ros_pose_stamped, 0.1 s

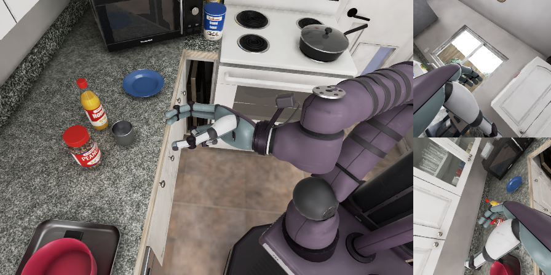R 327 -452 1260, 90 -43 -3, -42 -84 -34, 80, tips 15 -7 142, 24 88 141, 6 88 141, -9 32 70, -22 32 63. L 535 56 1344, 22 -97 10, -92 -24 -30, 114, tips 15 24 137, 21 -109 141, 4 -109 141, -13 -110 136, -28 -111 118. Camera 484 -218 1632, -42 -41 -81, -76 65 6
right_pose: {position: {x: 0.3268, y: -0.4524, z: 1.2601}, orientation: {x: 0.660, y: -0.277, z: 0.697, w: 0.035}}
right_gripper: {position: 0.0799}
right_thumb: {thumb_x: 0.0153, thumb_y: -0.0065, thumb_z: 0.1418}
right_index: {index_x: 0.0238, index_y: 0.0884, index_z: 0.1408}
right_middle: {middle_x: 0.0061, middle_y: 0.0883, middle_z: 0.1406}
right_ring: {ring_x: -0.0092, ring_y: 0.0321, ring_z: 0.0705}
right_little: {little_x: -0.0223, little_y: 0.0317, little_z: 0.0631}
left_pose: {position: {x: 0.5350, y: 0.0558, z: 1.3435}, orientation: {x: 0.455, y: -0.494, z: 0.643, w: 0.369}}
left_gripper: {position: 0.1142}
left_thumb: {thumb_x: 0.0150, thumb_y: 0.0244, thumb_z: 0.1374}
left_index: {index_x: 0.0211, index_y: -0.1093, index_z: 0.1406}
left_middle: {middle_x: 0.0040, middle_y: -0.1093, middle_z: 0.1405}
left_ring: {ring_x: -0.0125, ring_y: -0.1100, ring_z: 0.1359}
left_little: {little_x: -0.0280, little_y: -0.1111, little_z: 0.1181}

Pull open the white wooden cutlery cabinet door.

right_pose: {position: {x: 0.3042, y: -0.4757, z: 1.1977}, orientation: {x: 0.715, y: -0.311, z: 0.622, w: 0.071}}
right_gripper: {position: 0.0715}
right_thumb: {thumb_x: 0.0153, thumb_y: -0.0015, thumb_z: 0.1398}
right_index: {index_x: 0.0238, index_y: 0.0834, index_z: 0.1408}
right_middle: {middle_x: 0.0061, middle_y: 0.0833, middle_z: 0.1406}
right_ring: {ring_x: -0.0086, ring_y: 0.0317, ring_z: 0.0710}
right_little: {little_x: -0.0223, little_y: 0.0317, little_z: 0.0630}
left_pose: {position: {x: 0.5352, y: 0.0558, z: 1.3437}, orientation: {x: 0.455, y: -0.494, z: 0.643, w: 0.368}}
